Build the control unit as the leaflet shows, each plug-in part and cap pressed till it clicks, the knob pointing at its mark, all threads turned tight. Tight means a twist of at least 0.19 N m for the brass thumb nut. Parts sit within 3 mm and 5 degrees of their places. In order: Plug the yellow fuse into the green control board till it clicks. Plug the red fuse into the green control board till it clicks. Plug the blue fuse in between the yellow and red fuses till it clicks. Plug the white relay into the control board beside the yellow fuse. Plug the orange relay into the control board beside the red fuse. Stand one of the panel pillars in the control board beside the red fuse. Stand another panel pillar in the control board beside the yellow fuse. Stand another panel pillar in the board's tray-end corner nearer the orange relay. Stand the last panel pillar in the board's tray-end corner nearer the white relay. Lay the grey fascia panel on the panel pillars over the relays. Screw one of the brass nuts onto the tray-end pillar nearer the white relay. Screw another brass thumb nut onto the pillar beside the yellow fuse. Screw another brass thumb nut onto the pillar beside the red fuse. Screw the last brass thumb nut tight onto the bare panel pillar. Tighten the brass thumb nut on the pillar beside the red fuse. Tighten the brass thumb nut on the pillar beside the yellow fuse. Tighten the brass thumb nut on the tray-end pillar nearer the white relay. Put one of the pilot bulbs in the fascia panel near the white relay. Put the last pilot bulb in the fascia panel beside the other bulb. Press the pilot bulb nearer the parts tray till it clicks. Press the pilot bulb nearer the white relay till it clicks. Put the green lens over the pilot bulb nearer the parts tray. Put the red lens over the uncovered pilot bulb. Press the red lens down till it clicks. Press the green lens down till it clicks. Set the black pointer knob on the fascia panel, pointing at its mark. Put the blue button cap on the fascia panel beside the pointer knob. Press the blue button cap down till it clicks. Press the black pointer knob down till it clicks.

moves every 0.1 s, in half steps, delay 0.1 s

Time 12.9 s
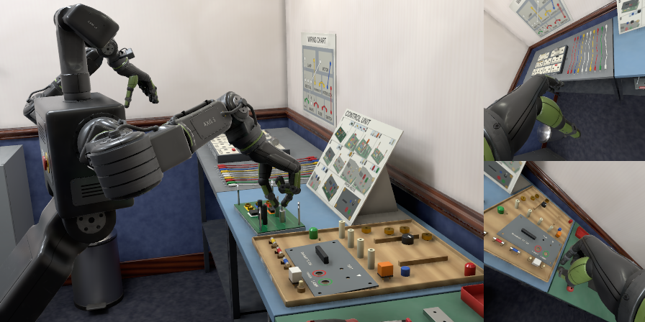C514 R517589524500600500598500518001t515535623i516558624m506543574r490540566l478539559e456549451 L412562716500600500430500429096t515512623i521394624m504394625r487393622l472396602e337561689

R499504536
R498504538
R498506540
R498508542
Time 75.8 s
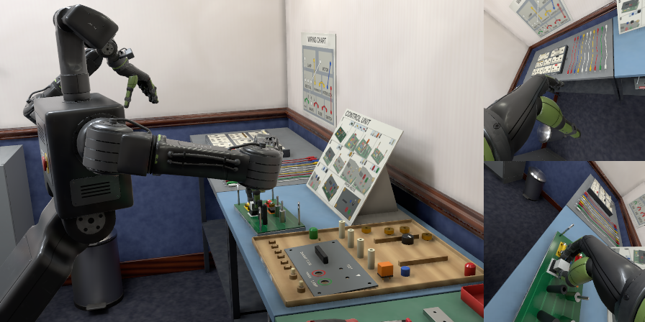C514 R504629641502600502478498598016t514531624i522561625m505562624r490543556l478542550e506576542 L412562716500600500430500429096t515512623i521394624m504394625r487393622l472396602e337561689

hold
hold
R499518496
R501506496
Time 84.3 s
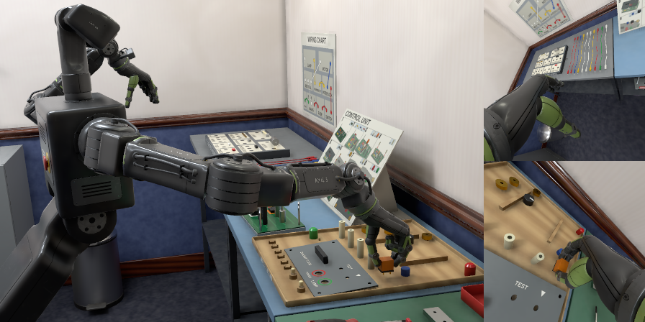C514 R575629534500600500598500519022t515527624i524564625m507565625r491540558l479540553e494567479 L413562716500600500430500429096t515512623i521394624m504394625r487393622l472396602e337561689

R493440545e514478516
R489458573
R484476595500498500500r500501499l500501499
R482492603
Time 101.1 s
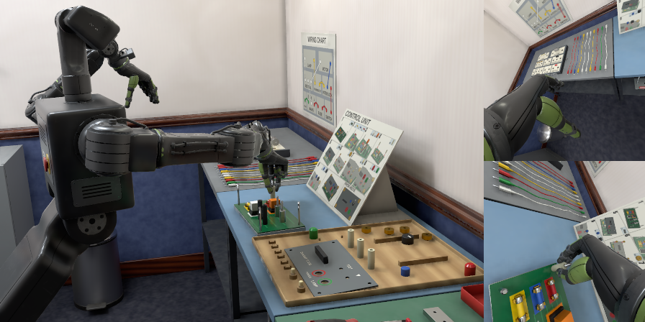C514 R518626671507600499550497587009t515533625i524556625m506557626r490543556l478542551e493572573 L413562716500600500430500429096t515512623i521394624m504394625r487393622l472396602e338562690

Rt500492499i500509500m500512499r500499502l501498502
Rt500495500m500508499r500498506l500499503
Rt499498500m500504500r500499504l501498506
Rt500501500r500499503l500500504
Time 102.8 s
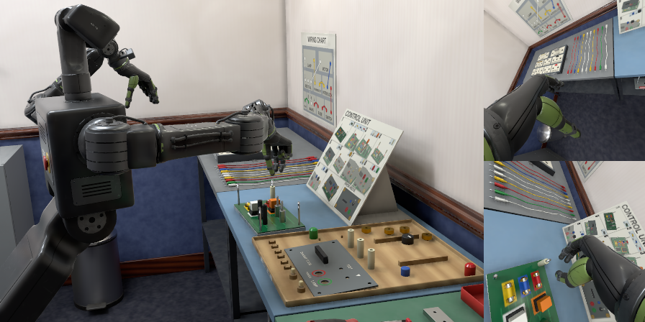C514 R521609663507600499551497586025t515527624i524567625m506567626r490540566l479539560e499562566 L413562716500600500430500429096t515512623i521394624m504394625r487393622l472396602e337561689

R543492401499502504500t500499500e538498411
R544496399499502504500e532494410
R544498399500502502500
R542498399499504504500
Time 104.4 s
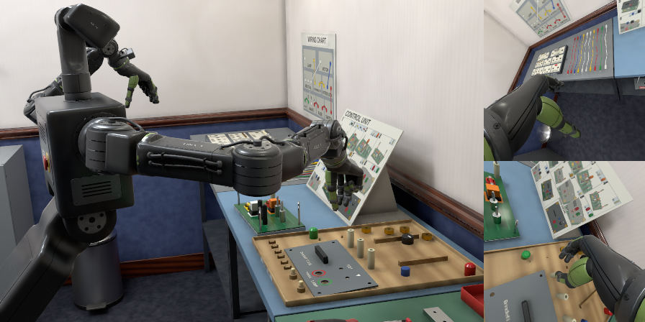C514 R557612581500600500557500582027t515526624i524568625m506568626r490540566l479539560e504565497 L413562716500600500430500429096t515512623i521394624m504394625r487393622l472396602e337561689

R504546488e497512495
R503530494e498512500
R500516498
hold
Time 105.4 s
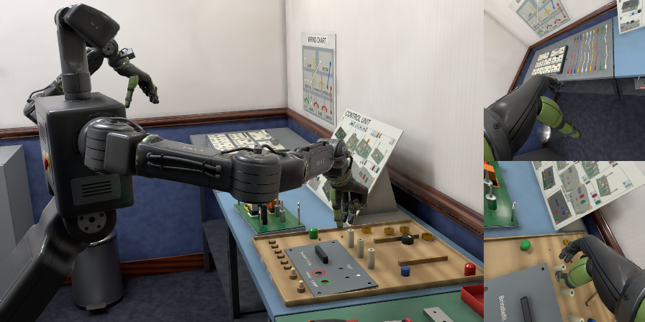C514 R559621579500600500557500582027t515526624i524568625m506568626r490540566l479539560e503568496 L413562716500600500430500429096t515512623i521394624m504394625r487393622l472396602e337561689

R523516495
R515522496
R505524497502500500500
R498522498
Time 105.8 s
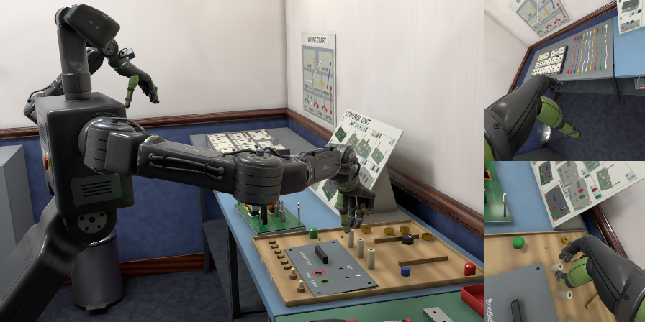C514 R563625579500600500557501582027t515526624i524568625m506568626r490540566l479539560e504570499 L413562716500600500430500429096t515512623i521394624m504394625r487393622l472396602e337561689

R498516498
R498508500
R500502498
hold
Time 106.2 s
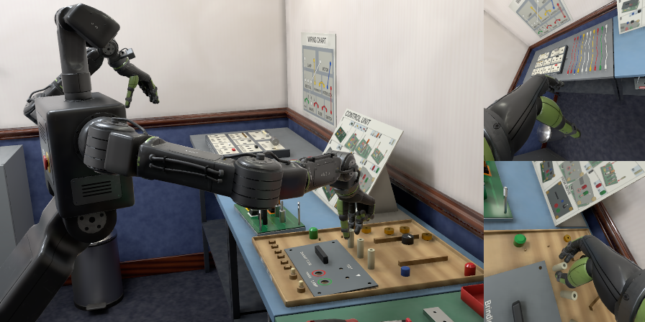C514 R563628579500600500557500582027t515526624i524568625m506568626r490540566l479539560e504572499 L413562716500600500430500429096t515512623i521394624m504394625r487393622l472396602e337561689

Rt500505500i500495500m500494500
hold
Rt500505500i500495500m500494500
Rt500504500i500495500m500494500
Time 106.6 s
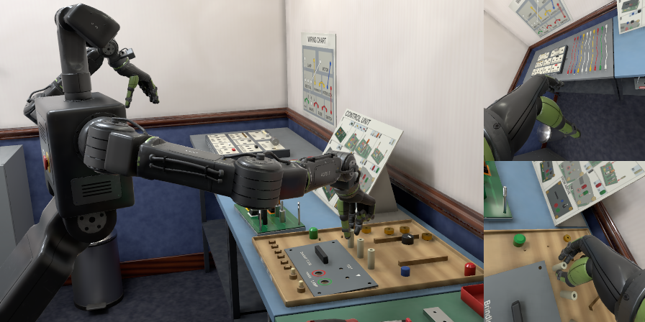C514 R563629579500600500557500582018t515530624i524564625m506563626r490540566l479539560e504572499 L413562716500600500430500429096t515512623i521394624m504394625r487393622l472396602e337561689

Rt500504500i500495500m500494500
Rt500504500i500495500m500494500
Rt500499500i500495500m500499499
Rt500499500i500495500
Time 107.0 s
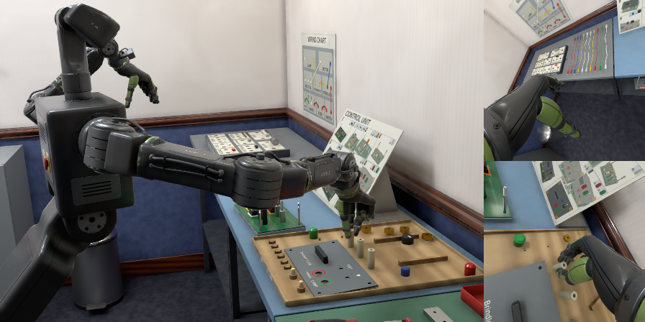C514 R563628579500600500557500582010t515533625i524558626m506558626r490540566l479539560e504572499 L413562716500600500430500429096t515512623i521394624m504394625r487393622l472396602e337561689

Ri500494500
Rt500506499i499499499m500497499
Rt501511498i499499499m500495499r500501498l500500498
Rt500508498m500496499r500500497l500500497
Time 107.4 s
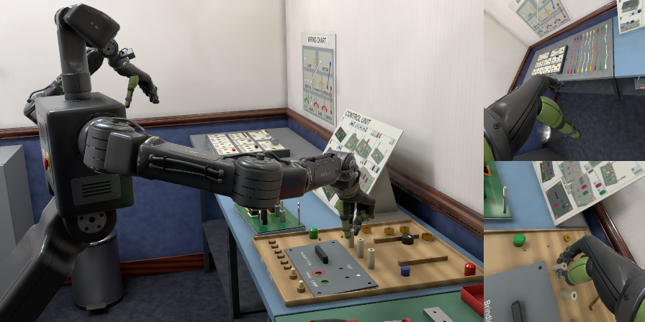C514 R563628579500600500557500582009t515532625i524555626m506557625r490540566l479539560e504572499 L413562716500600500430500429096t515512623i521394624m504394625r487393622l472396602e337561689

Ri499497498
Rt500506498i499495498m500495498r500500497l501500497
Rt500507498r500500497
Rl501501498
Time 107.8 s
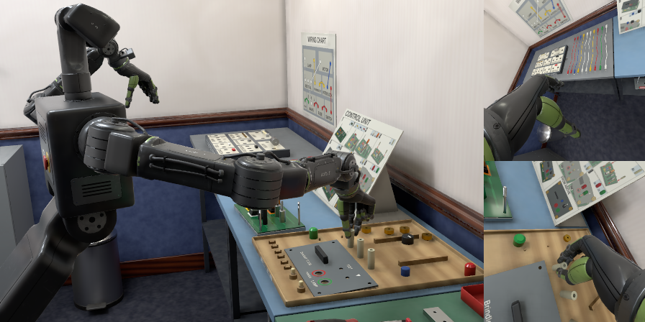C514 R563628579500600500557500582008t516533624i524555625m506557625r490540562l479539556e504572499 L413562716500600500430500429096t515512623i521394624m504394625r487393622l472396602e337561689

R498498500i499497499r500500497l500500498
R498496500
R498486500r500501497l500500498
R500472498
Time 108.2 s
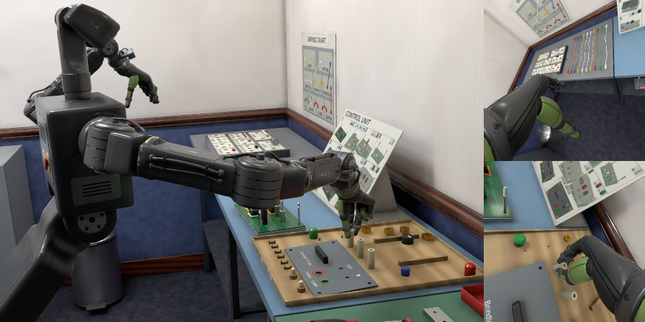C514 R563628579500600500557500582008t516533625i523555625m506557625r491540559l479539554e504572499 L413562716500600500430500429096t515512623i521394624m504394625r487393622l472396602e337561689

R498452500
R493436507t499508498m499495498r499501499l500501499
R480428523e506466503
R466436537498498500500
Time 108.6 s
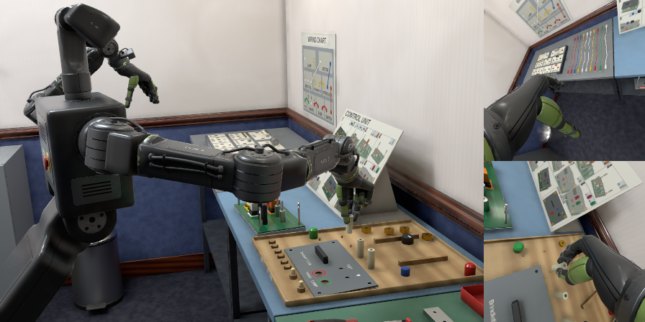C514 R562617580500600500557500582008t515533625i523555625m506557625r490541557l479540552e504569498 L413562716500600500430500429096t515512623i521394624m504394625r487393622l472396602e337561689

R449450555r500501499l500501499
R439464570498498500500
R434472575
R434476575500498500500i500498499r500501500
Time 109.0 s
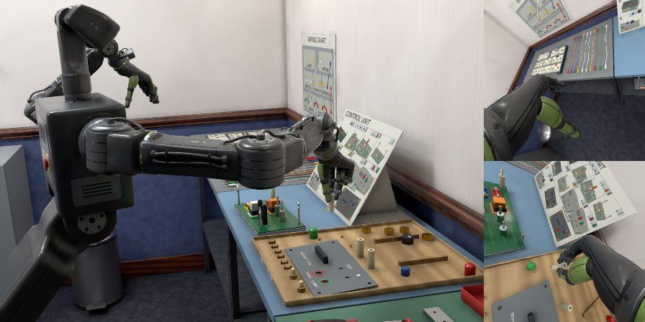C514 R551608593500600499556501583008t515533625i523555625m506557625r490542557l478541551e506563503 L413562716500600500430500429096t515512623i521394624m504394625r487393622l472396602e337561689

R434476575500496500500e511484546
R434476575m500495497e512480556
R432478575500498498500e509482558
R430482576500498498500
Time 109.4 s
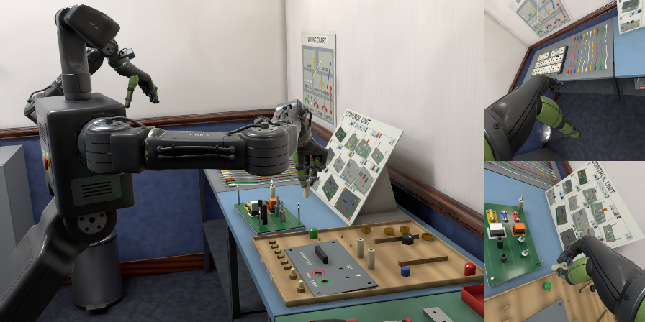C514 R536603610500600499554501584008t515533625i524556625m506556625r490543557l478541551e509560513 L413562716500600500430500429096t515512623i521394624m504394625r487393622l472396602e337561689

R432484575498498500500
R434484577
R434488577500498500500
R432490577500496498500
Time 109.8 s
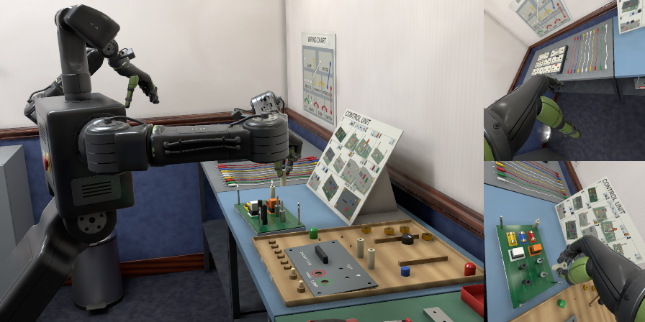C514 R522600627500600498553502585008t515533625i524556625m506556625r490543557l478541551e510558528 L413562716500600500430500429096t515512623i521394624m504394625r487393622l472396602e337561689

R432492575e487488583
R432494575500498498500e481484586
R430496576 Le502500500
R430500574500498500500
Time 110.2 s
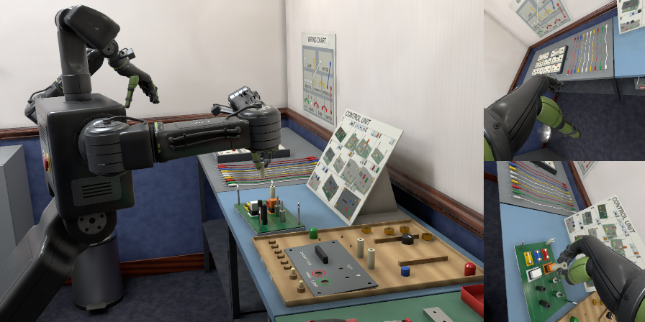C514 R509599642501600497552502586008t515533625i524556625m506556625r490543557l478541551e507555546 L413562716500600500430500429096t515512623i521394624m504394625r487393622l472396602e337561689

R434496575500496498500
R439510570
R452522551
R469536530
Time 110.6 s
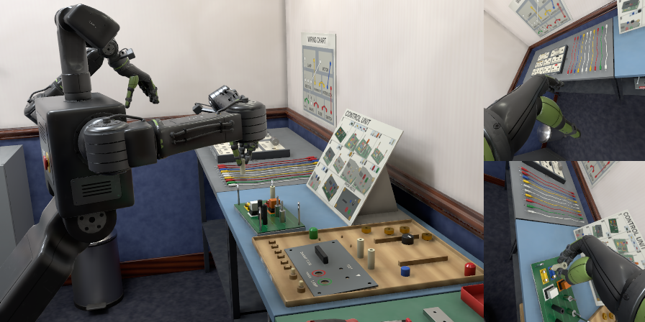C514 R493601660502600496550502587008t515533625i524556625m506556625r490543557l478541551e500555564 L413562716500600500430500429096t515512623i521394624m504394625r487393622l472396602e337561689

R486536510
R496528501t498507498m500494498
R498514498
hold
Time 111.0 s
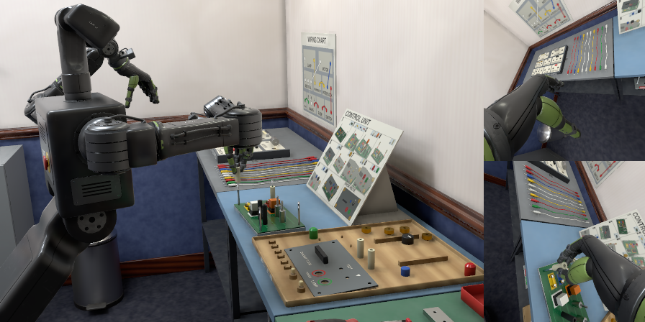C514 R490608663502600496550502587008t515533624i524556625m506557625r490543557l478541551e498559568 L413562716500600500430500429096t515512623i521394624m504394625r487393622l472396602e337561689

hold
R499498496498500498500
hold
R501500496
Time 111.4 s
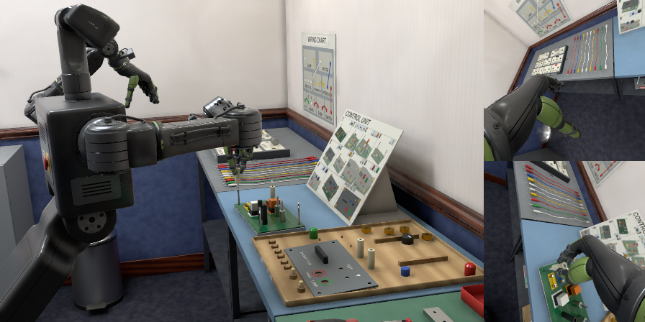C514 R490608663503600496550502587008t515533624i524555625m506556625r490543557l478541551e498559568 L413562716500600500430500429096t515512623i521394624m504394625r487393622l472396602e337561689

R501502496
R500506498
R498508498
R498510498
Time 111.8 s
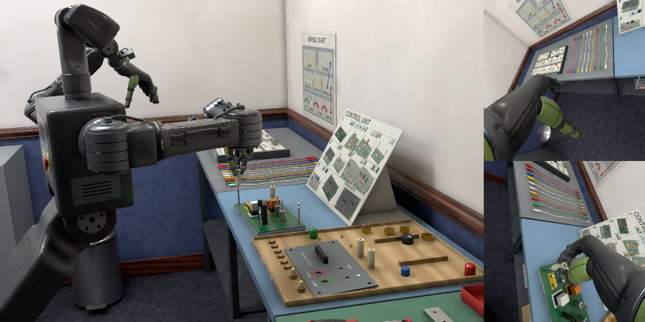C514 R491610663503600496550502587008t515533624i524555625m506556625r490543557l478541551e498560568 L413562716500600500430500429096t515512623i521394624m504394625r487393622l472396602e337561689

R498508498
R498504498
hold
hold
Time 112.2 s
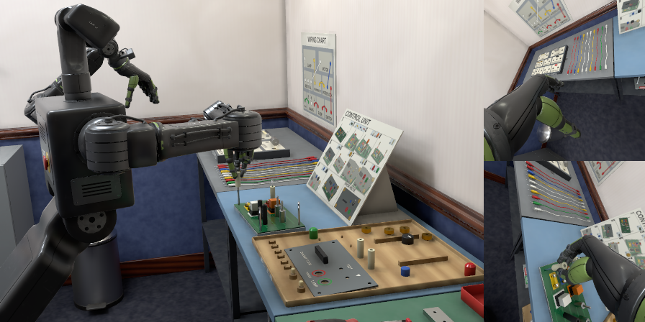C514 R490611663503600496550502587008t515533624i524555625m506556625r490543557l478541551e498561569 L413562716500600500430500429096t515512623i521394624m504394625r487393622l472396602e337561689

hold
R500506498
R500518498
R498532498
R498540498
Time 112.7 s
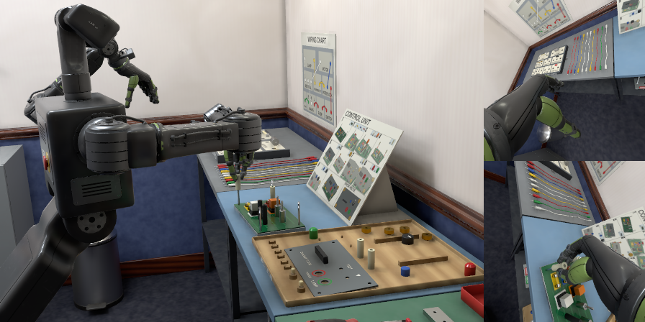C514 R490614663503600496550502587008t515533624i524555625m506556625r490543557l478541551e498562569 L413562716500600500430500429096t515512623i521394624m504394625r487393622l472396602e337561689

R498546498
R500546498
R500536498e493530505
R498522498t499506498i500499500m500496498e493528503
